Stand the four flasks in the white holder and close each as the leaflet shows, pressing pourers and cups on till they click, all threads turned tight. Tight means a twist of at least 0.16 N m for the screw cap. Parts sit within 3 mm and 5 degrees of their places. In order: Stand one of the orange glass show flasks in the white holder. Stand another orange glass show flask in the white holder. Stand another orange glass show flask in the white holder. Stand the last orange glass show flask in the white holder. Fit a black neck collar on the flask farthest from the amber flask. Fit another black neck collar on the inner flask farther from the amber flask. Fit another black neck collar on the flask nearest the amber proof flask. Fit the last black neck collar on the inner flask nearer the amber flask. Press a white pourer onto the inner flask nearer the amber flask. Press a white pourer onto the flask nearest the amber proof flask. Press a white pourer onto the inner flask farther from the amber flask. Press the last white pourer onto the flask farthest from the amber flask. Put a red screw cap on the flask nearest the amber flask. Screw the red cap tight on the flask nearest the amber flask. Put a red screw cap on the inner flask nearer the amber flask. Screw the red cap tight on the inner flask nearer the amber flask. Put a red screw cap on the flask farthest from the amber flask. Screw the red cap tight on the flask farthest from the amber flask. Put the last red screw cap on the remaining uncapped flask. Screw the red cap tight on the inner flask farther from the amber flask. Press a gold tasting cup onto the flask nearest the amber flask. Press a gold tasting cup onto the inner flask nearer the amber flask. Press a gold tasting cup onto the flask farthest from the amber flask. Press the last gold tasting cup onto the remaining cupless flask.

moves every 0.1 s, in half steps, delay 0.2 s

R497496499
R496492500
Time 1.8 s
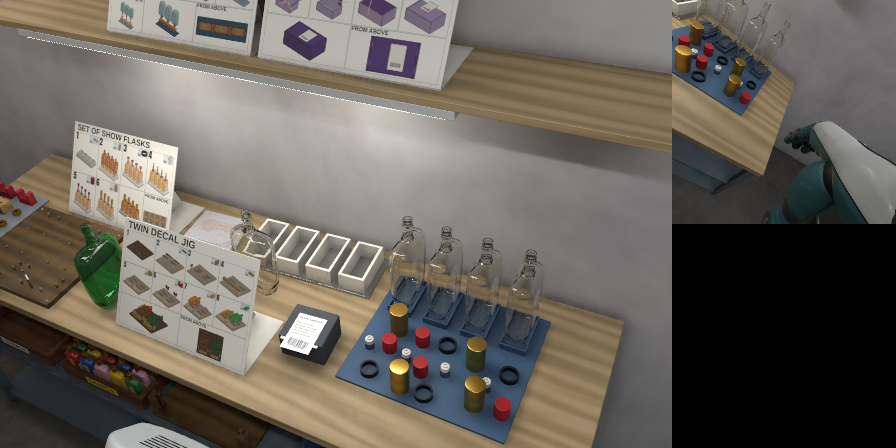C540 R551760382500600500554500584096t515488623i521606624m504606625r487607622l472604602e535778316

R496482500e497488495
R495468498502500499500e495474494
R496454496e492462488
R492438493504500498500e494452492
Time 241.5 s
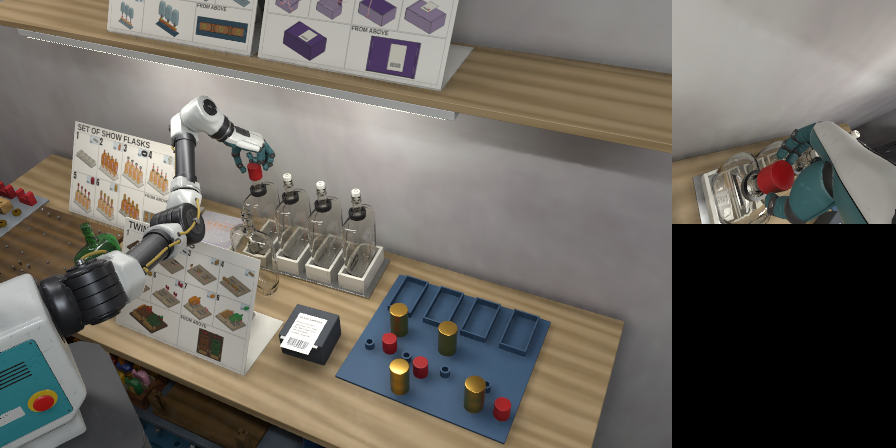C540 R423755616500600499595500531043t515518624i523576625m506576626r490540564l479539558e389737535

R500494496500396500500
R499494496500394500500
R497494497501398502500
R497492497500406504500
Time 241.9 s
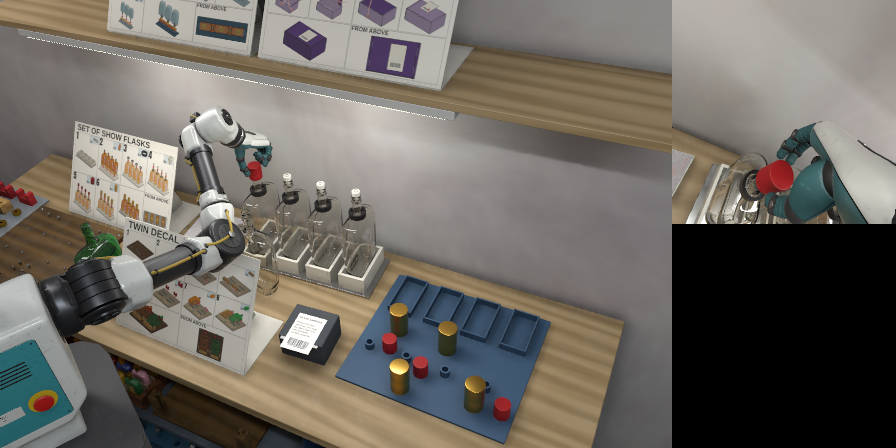C540 R423755616501600500554500584043t515518624i523576625m506576626r490540566l479539559e412742523

R497492499500414504500
R500492500501420504500
R502494499503426501500
R502494499503430501500
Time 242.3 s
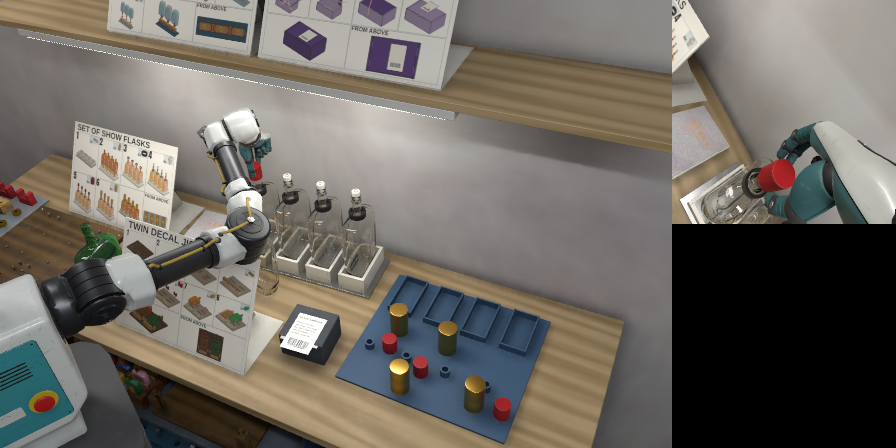C540 R423755616501600499492501600043t515518624i523576625m506576626r490540566l479539559e430727514

R497498499501446502500
R495498498
hold
hold
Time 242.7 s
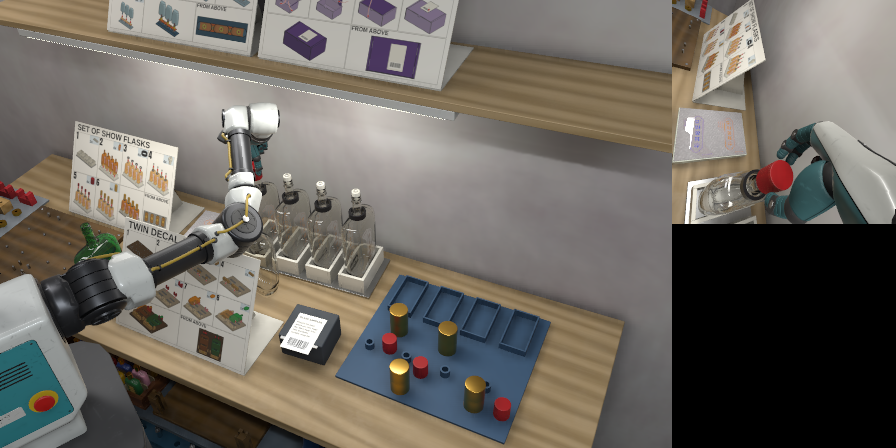C540 R423755616500600500452500588043t515518624i523576625m506576626r490540566l479539559e425728519

hold
hold
hold
hold
R500496494
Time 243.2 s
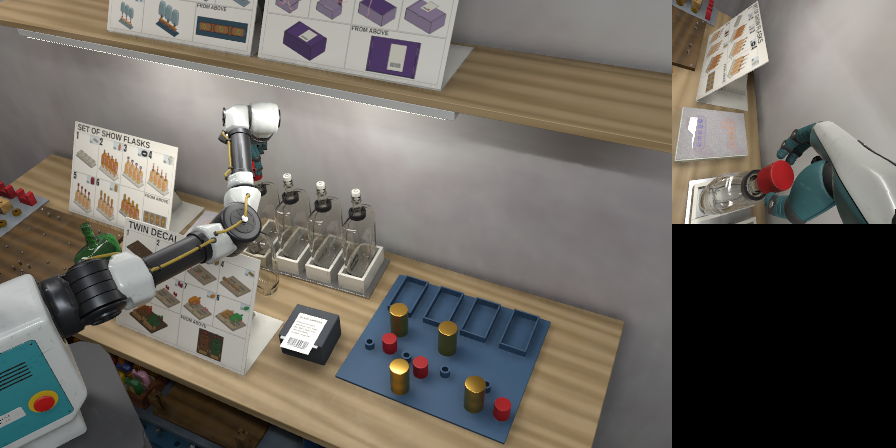C540 R423755616500600500451500587043t515518624i523576625m506576626r490540566l479539559e424728520

hold
hold
hold
Rt500505500i500495500m501494500
hold
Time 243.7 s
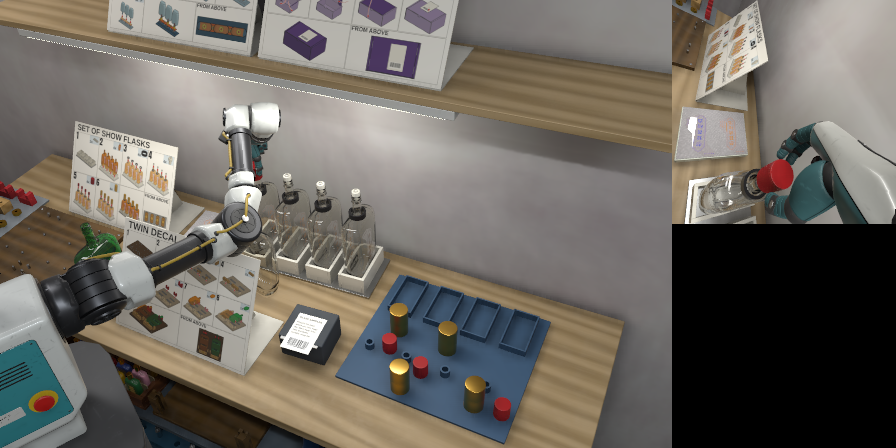C540 R423754616500600500452500588043t515518624i523576625m506576626r490540566l479539559e424728520

Rt500505500i500495500m500494500
Rt500504500i500495500m500494500
Rt500504500i500495500m500494500
Rt500501500i500499500m500499500
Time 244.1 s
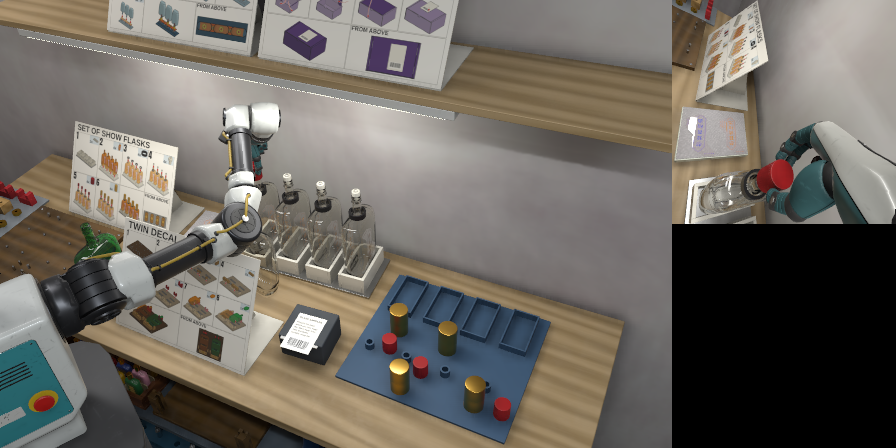C540 R423754616500600500452500588033t515523625i523571625m506570626r490540566l479539559e424728520

Rt501512497i500495498m500495497r500500499l500500499
Rt502523493i499491497m499490495r500500497l501500497
Rt503529490i499486496m499486494
Rt503527491r500500497l501501497
Ri498485496m500486495r500500497l501501497
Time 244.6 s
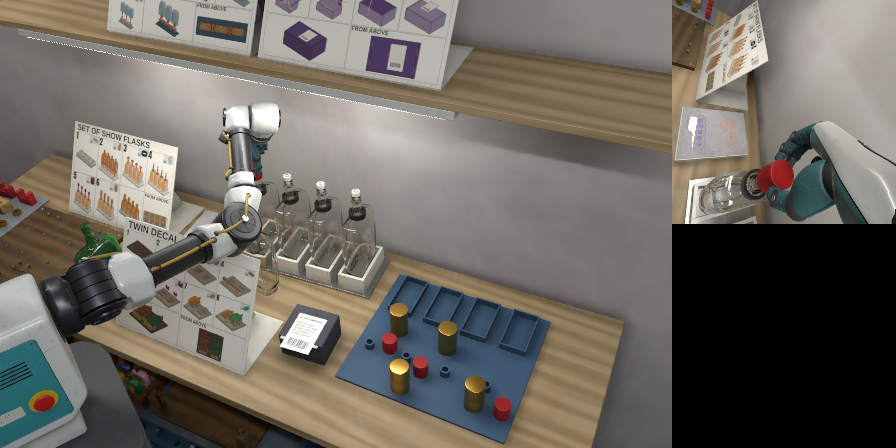C540 R423755616500600500452500587028t515525624i524569625m506568625r490540564l479539558e424728520

R497498497
R499500496500506500500r500500497l500500498
R498500494500530500500
R500500494500554500500t503527491r500501497l500500498
R498500494500568500500
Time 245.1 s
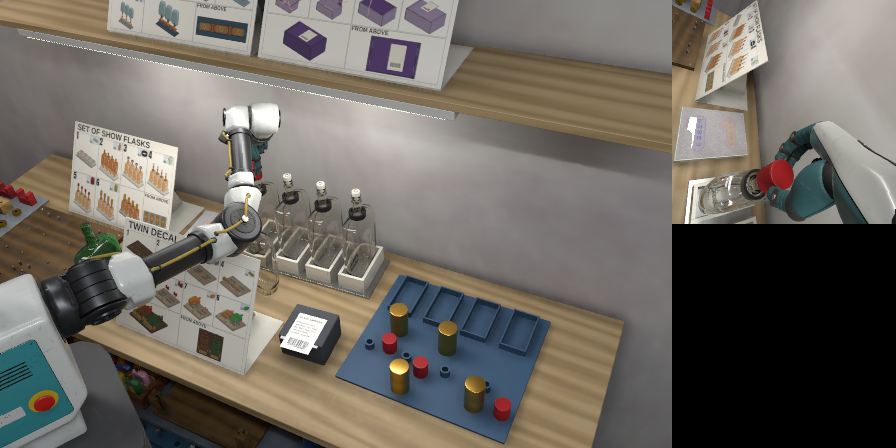C540 R423755616500600500453500588027t515525624i524568625m507568625r491540560l479540554e424728520

R497502497500576500500
R497502497500582500500r499501499l500501499
R497502497500590500500
R499502498500596500500
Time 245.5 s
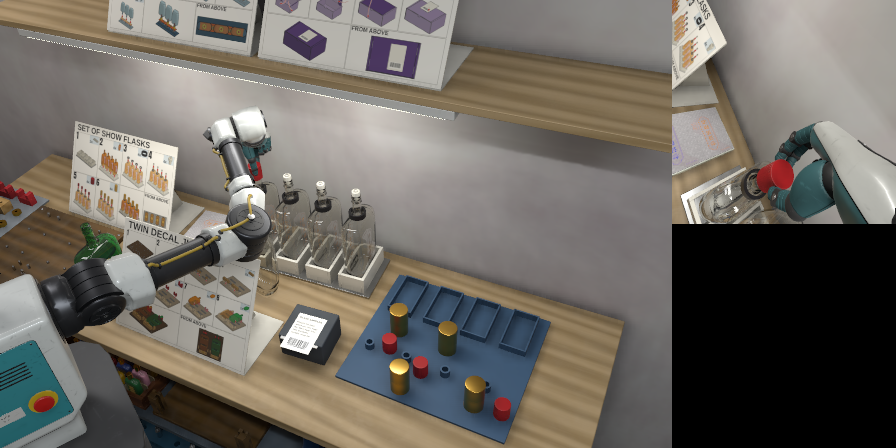C540 R423755616500600500493500600027t515526624i524569625m507568625r491541558l479540552e431726513

R497502499500602500500t504527491r500501499l500501499
R497502497499606498500
R495502498497604499500
R495502498497600499500
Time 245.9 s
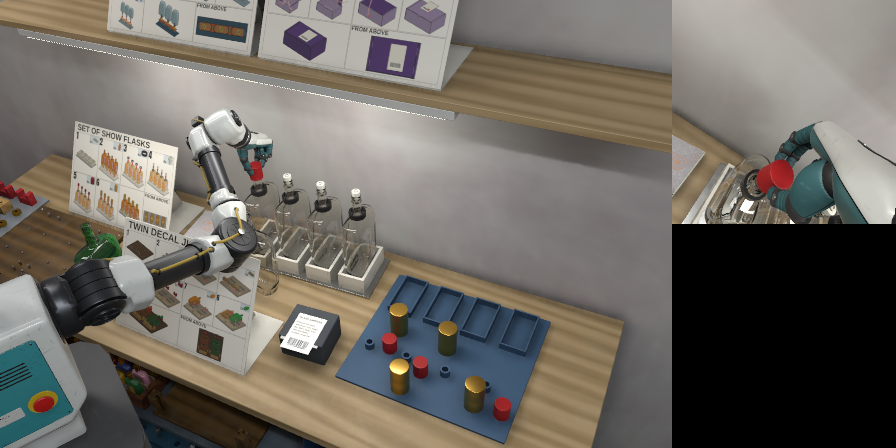C540 R424755616499600501562500578027t515525624i524568625m507567625r490542557l478541551e410742524

R495502498497590499500
R497502497499570496500
R497502497499550496500
R499500496499542498500
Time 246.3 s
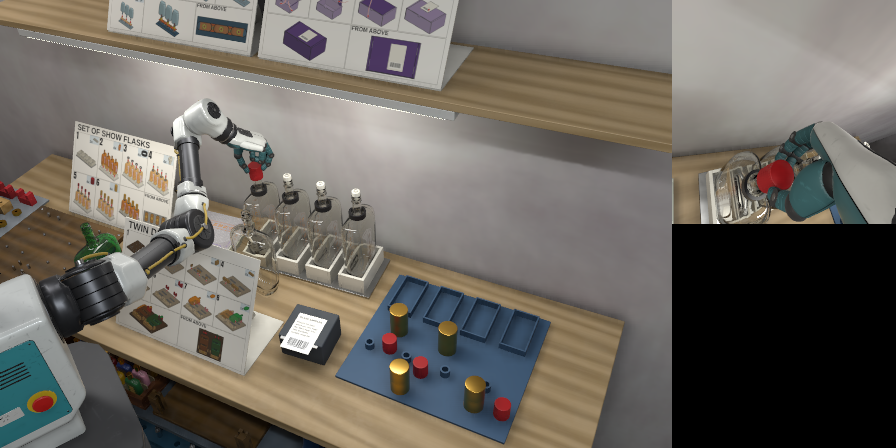C540 R423755616499600501595501530027t515525624i524568625m507567625r490542556l478542551e391739534

R499500496500542500500
R499502496500540500500
R496500495499526498500
R496500495
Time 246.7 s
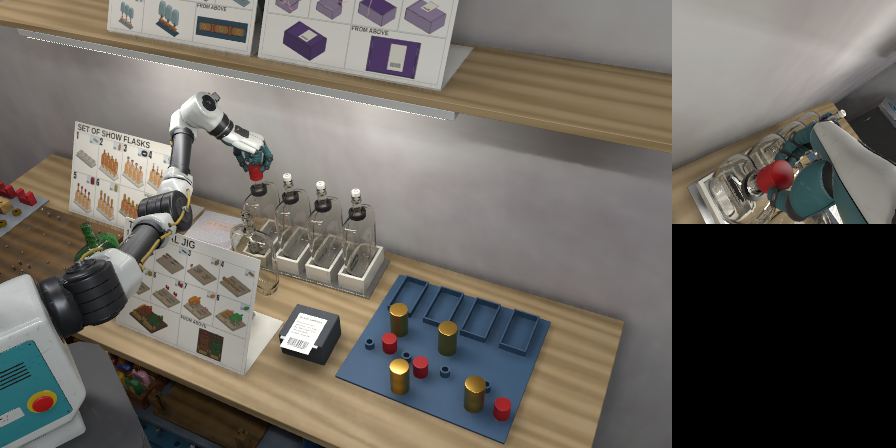C540 R423755616500600501600501495027t515525624i524568625m507567625r490542556l478542551e380724541

hold
hold
hold
R498498494t503516496i499492498m499492498
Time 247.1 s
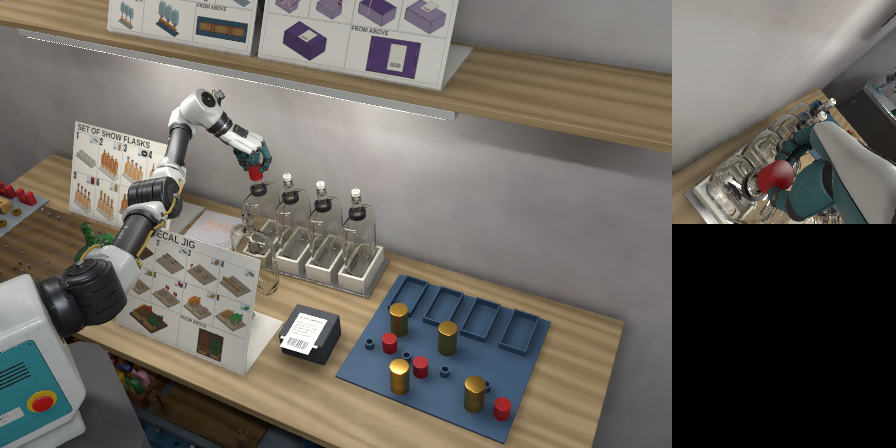C540 R423755616500600500599500487027t515525624i524568625m507567625r490542556l478542551e379721541

R498496494t500501500i500499500m500499500
R499496496t500498500i500502500m500502500
R499496496500498500500t500497500i500504500m500504500
R498496494500486500500t500494500i500508500m500508500r500499502l500499501
R500496494500472500500t501494500m500507500r500500504l500499504
R500496494500462500500t501496500i500503500m500504500r500499503l500499503
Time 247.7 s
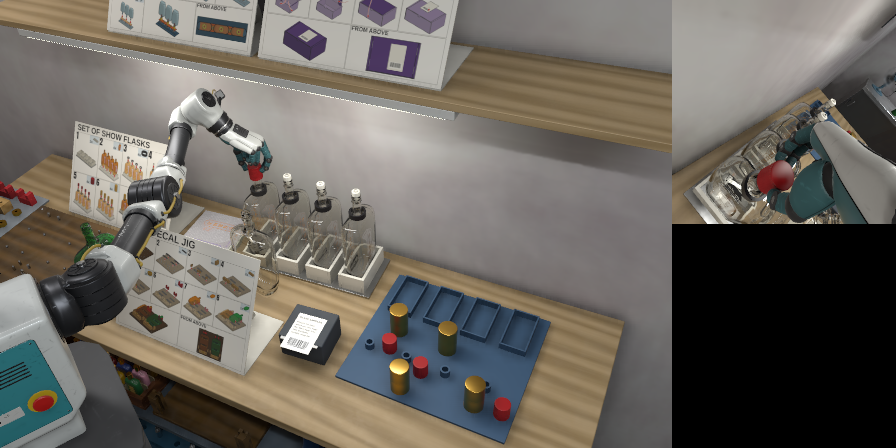C540 R423755616500600500599500487033t514522624i524570625m506570625r490542556l478542551e379721541

R500494494500460500500t501499500r500499506l501499505
R498494494500460500500l500500503
R498496494501450502500r500499504l500500503
R500496496501430502500r500500502l500500502
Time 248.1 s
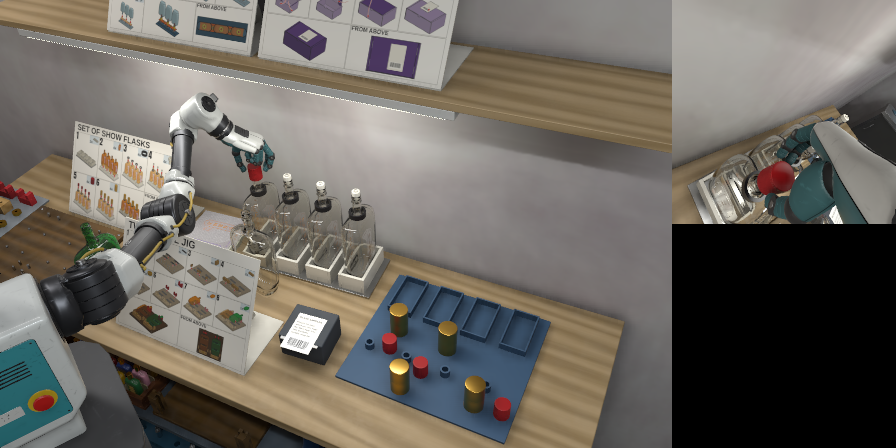C540 R423755616500600500599500510044t515517624i524576625m506576625r490541561l478540555e385733538

R503496497500412500500r500500502
R503494497500402500500
R500494496500396500500l500500501
R498494494501396502500
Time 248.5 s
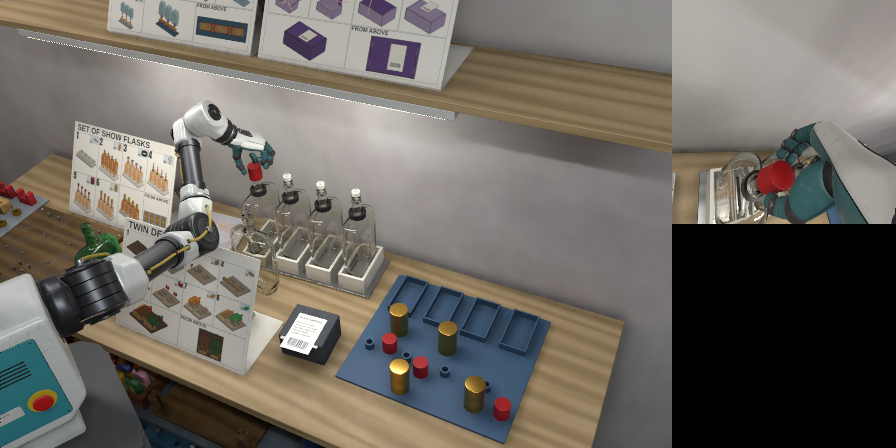C540 R423755616500600500585500553044t515517624i524576625m506576625r490540565l478540558e399743530

R496494495501400502500
R495492498501408504500l501499501
R497492499501414504500
R500492500501420504500
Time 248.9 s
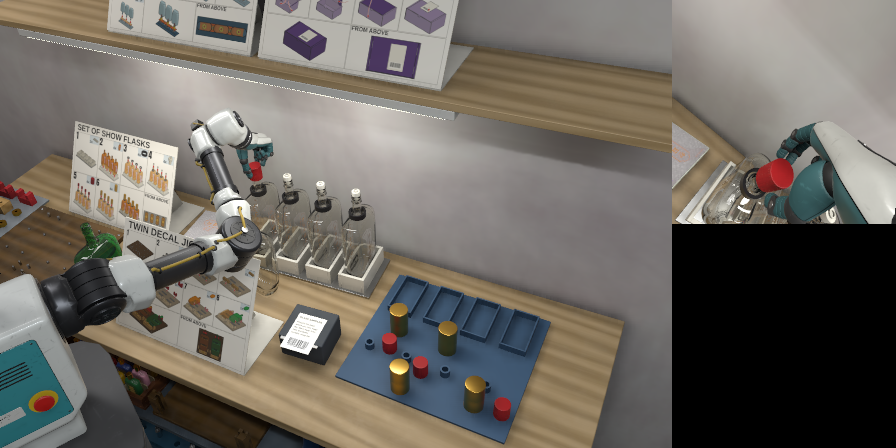C540 R423755615501600499521500598044t515517624i524576625m506576625r490540566l478540559e430729514

R503494501501424502500
R501496502501428502500
R497498499501448502500
hold
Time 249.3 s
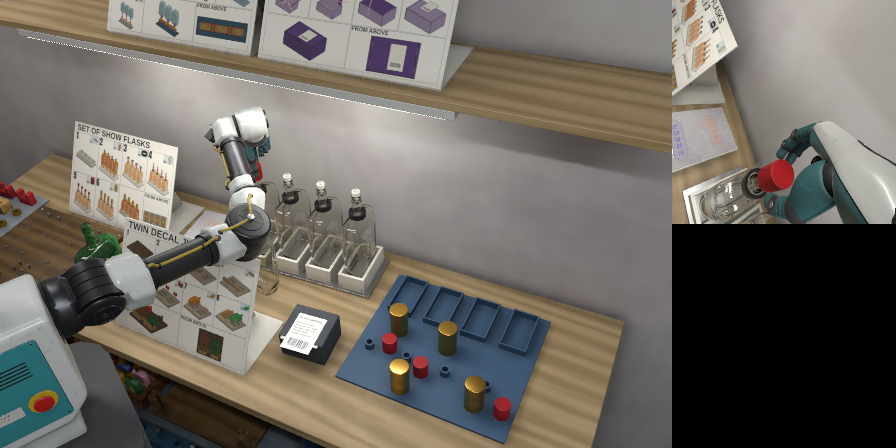C540 R423755616500600499467501594044t515517624i524576625m506576625r490540566l479539560e427728518

hold
hold
hold
Rt500504500i500497500m500496500
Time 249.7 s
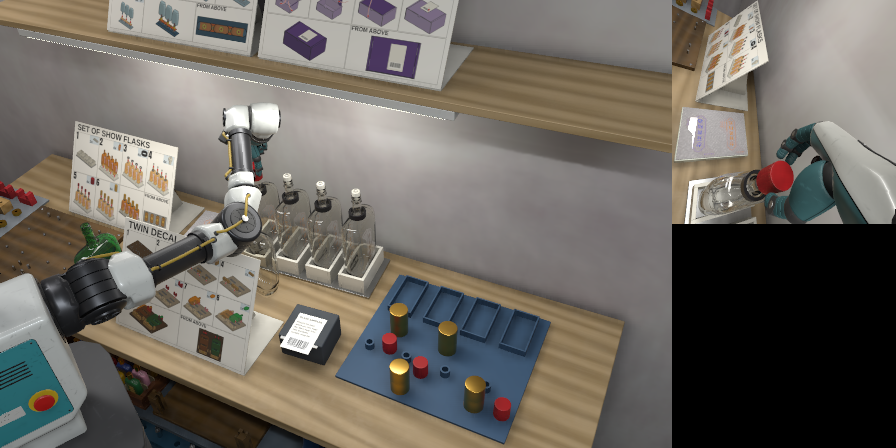C540 R423755616500600500452500587044t515517624i524576625m506576625r490540566l479539560e424728520

Rt500505500i500495500m500495500
Rt500505500m500495500
Rt500505500i500496500m500495500
Rt500504500i500496500m500495500
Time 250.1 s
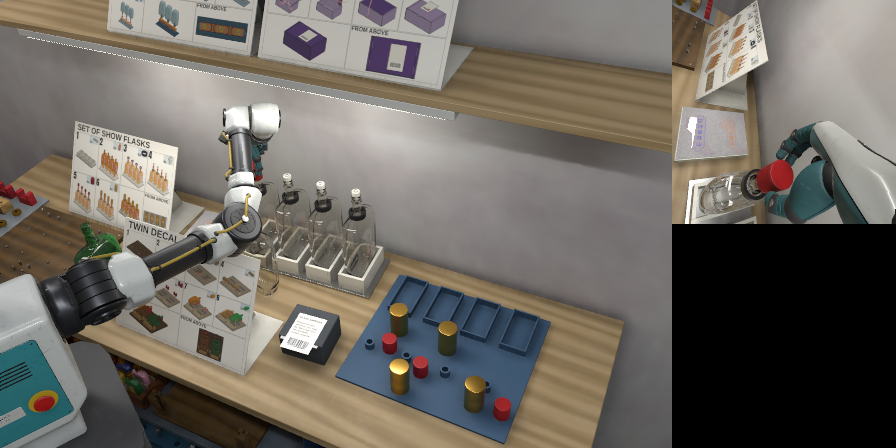C540 R423755616500600500452500588038t515520624i524573625m506573625r490540566l479539560e424728520

Rt500504500i500496500m500495500
Rt500503499i500499500m500498499
Rt501514496i499494498m500494497r500500498l500500498
Rt502524492i498489497m499489495r500500497
Rt502528491i498487497m499487495l501500497
Rr500500497
Ri498486496m500487495r500500497l501501497
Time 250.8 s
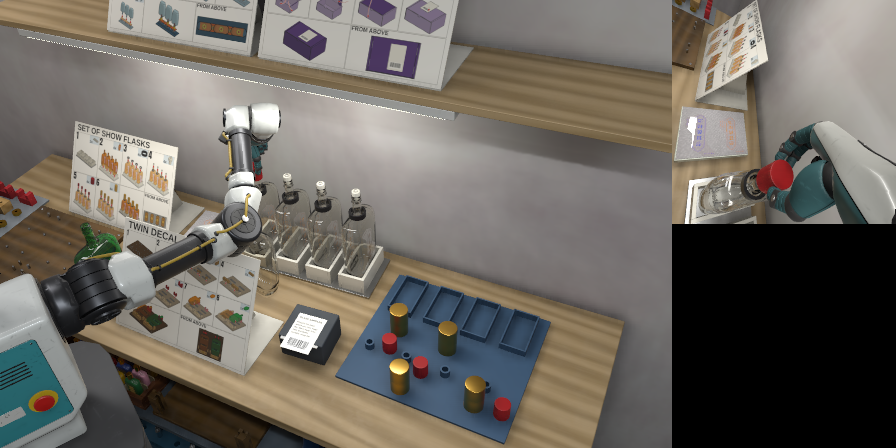C540 R423755616500600500452500588028t515526624i524569625m506568625r490540564l479539558e424728520

Rr500500497
R498498494t503527491r500500497l500500498
R498500494r500500497l500500498
R500502496500522500500
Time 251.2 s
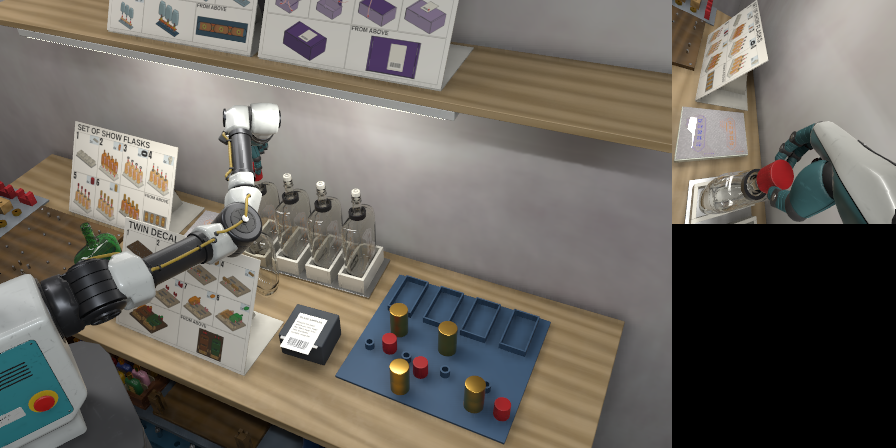C540 R423755616500600500452500588027t515525624i524569625m506567625r490540560l479540555e424728520

R500502496500550500500r500501498l500501498
R498500494500566500500
R496502495500574500500
R497502497500580500500r499501499l500501499
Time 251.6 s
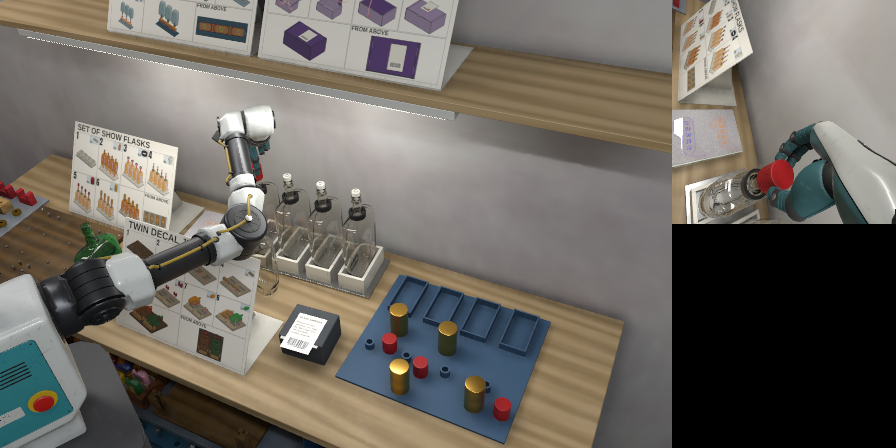C540 R423755616500600500471500596027t515526624i524569625m506567625r491540558l479540552e428727516

R497502499500586500500
R497502499500596500500
R497502499500602500500r500501499
R497502497499604498500
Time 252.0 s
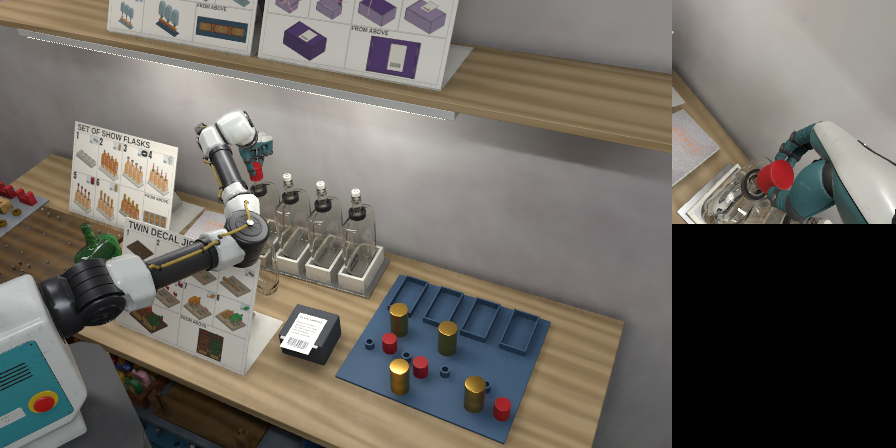C540 R423755616499600500526500596027t515526624i524569625m506567625r490541557l478541551e429730514

R497502497497604499500
R497502497497600499500
R497502497497596499500
R496502495499576496500
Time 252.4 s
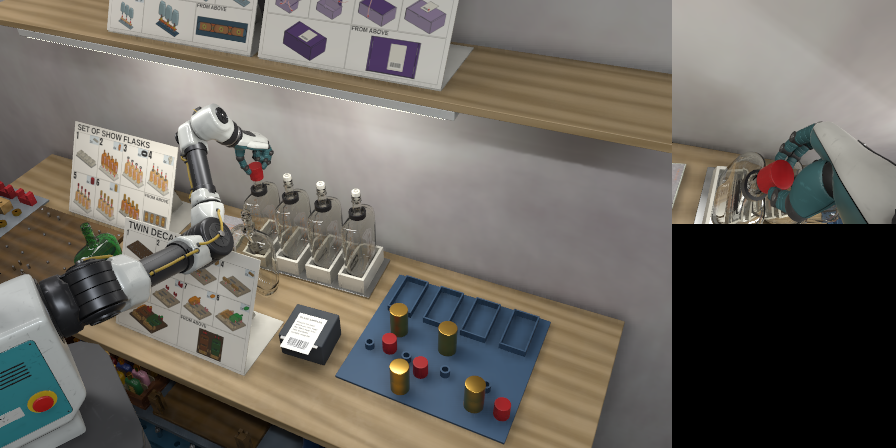C540 R424755616499600501583501556027t515525624i523569625m506567625r490542556l478542551e405743527

R496502495499554496500
R499502496499544498500
R499502496500542500500
R499500496500540500500
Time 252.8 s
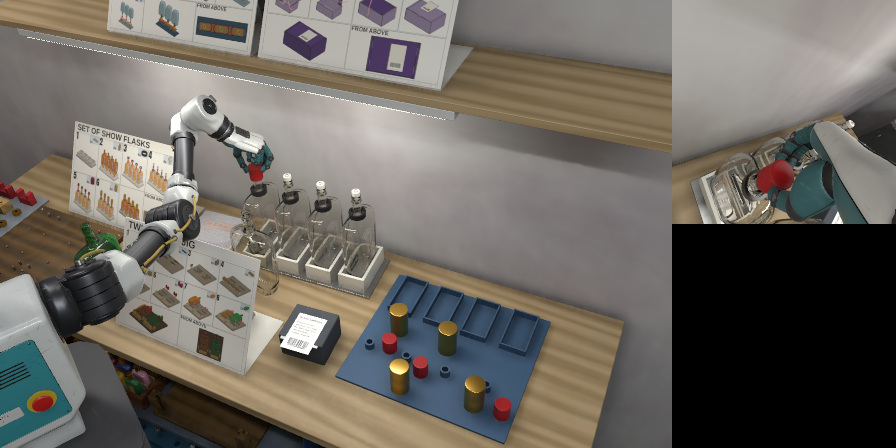C540 R423755616500600500600500507027t514525624i523568625m506567625r490542556l478542551e384732538

R497500497499530498500
R496500495499516498500
Rt505527491r500501500
hold
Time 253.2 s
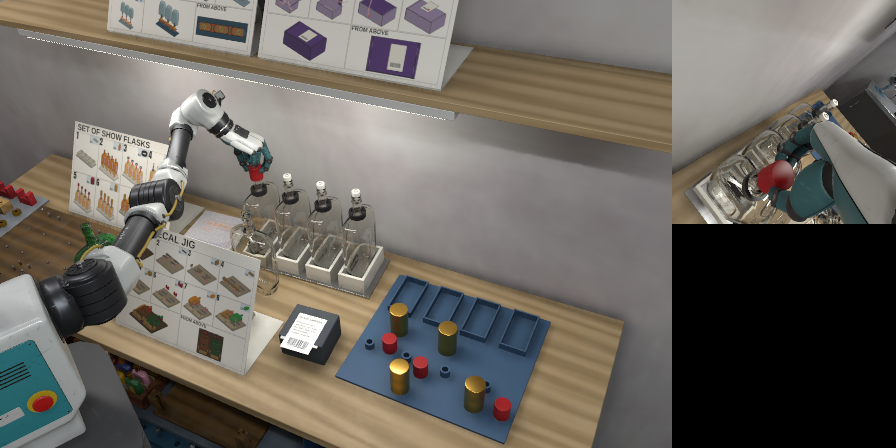C540 R423755616500600500599500487027t514526624i523568625m506567625r490542556l478542551e380722541

hold
R498498494t503520494i499491497m500491497
R498496494t501506499i500497499m500497499
Rt500499500i500501500m500501500
R500496496500498500500t500497500i500503500m500503500
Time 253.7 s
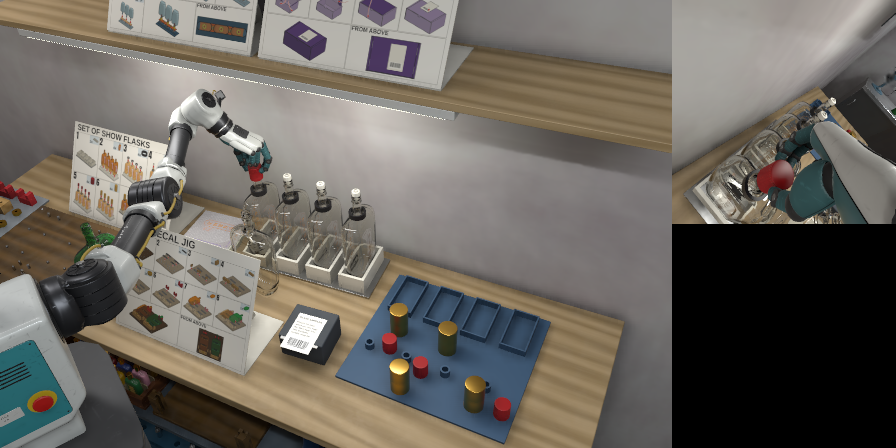C540 R423755616500600500599500486028t515525624i524569625m506567625r490543556l478542551e379721541

R500496496500484500500t500495500i500505500m500506500r500499500
R500496494500470500500t500493500i500507500m500508500r500500503l500499504
R500496494500462500500t501494500i500504500m500505500r500498506l500499503
R500494494500462500500t501498500r500499504l500498506
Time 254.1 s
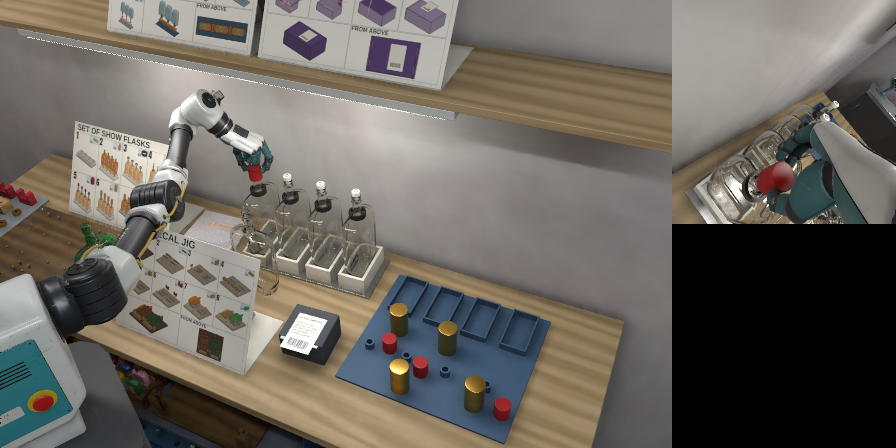C540 R423755616500600500600500493037t514520624i524573625m506572625r490542556l478541551e380723541

R498494494500460500500r500497504
R498496494500446500500r500498503l501499504
R500496496501426502500t500501500r500499503
R503496497501410502500
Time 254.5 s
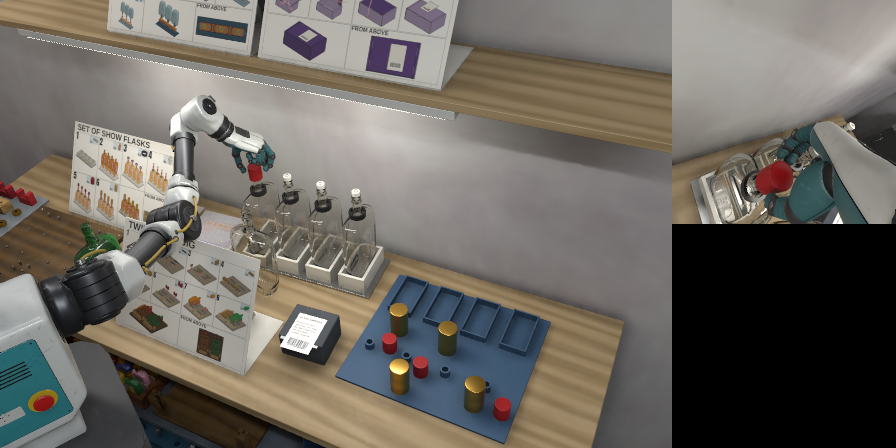C540 R423755616500600500598500521044t515517624i524576625m506576625r490540562l478539557e387736536

R503494497500402500500r500501502l500500501
R499494496500398500500
R497494497501398502500
R496494495501402502500
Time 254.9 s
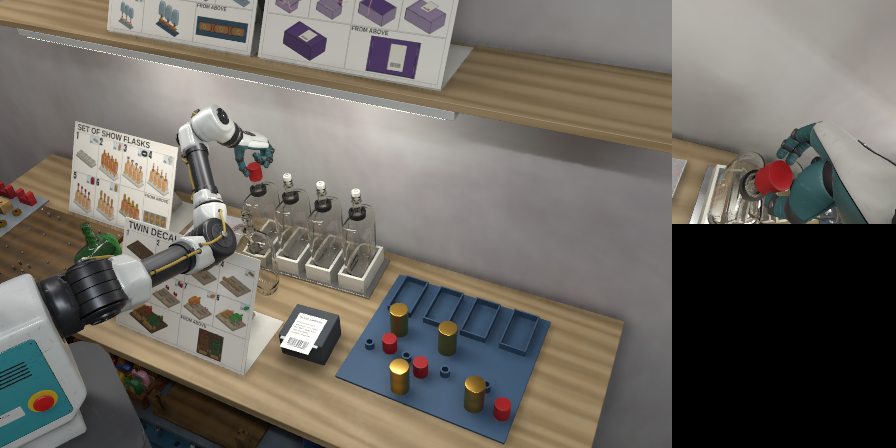C540 R424755616501600499567500574043t515518624i524576625m506576625r490540565l479539559e406743526

R497492497501408504500
R497492499501412504500
R500492500501420504500
R503494501501426502500
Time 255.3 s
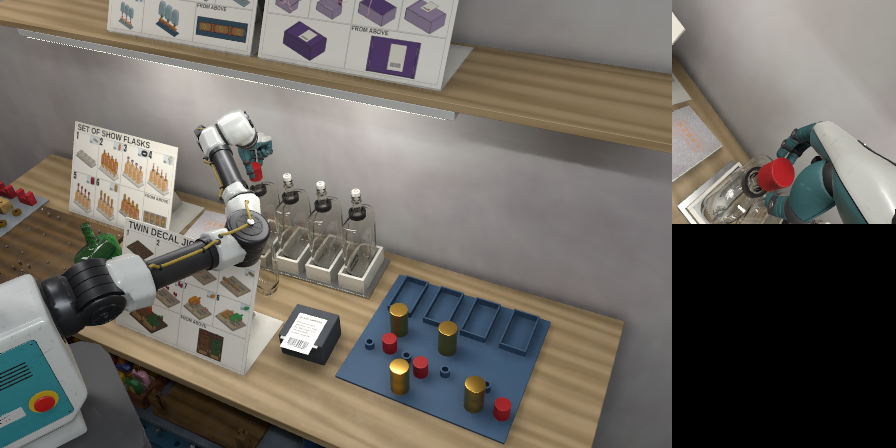C540 R423756615501600499506501600043t515518624i524576625m506576625r490540566l479539560e430729514

R502496499501432502500
R497498497501452502500
hold
R498496494
